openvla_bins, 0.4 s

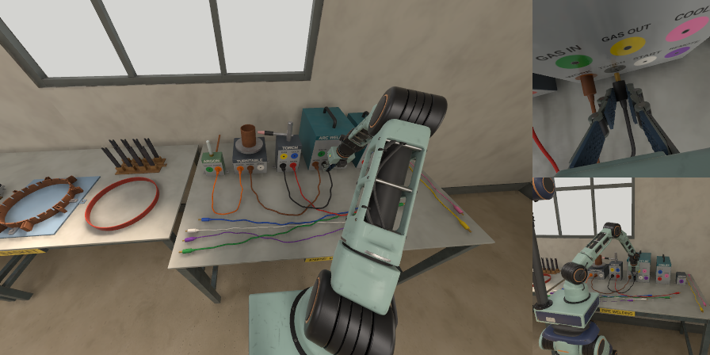R 327 -51 936, -3 32 95, 100 -6 5, 20. Base. Head -4 46. Camera 1481, 0 -69 -72

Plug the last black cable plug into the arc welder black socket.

127 119 136 128 128 128 0 128 128 128 128 128
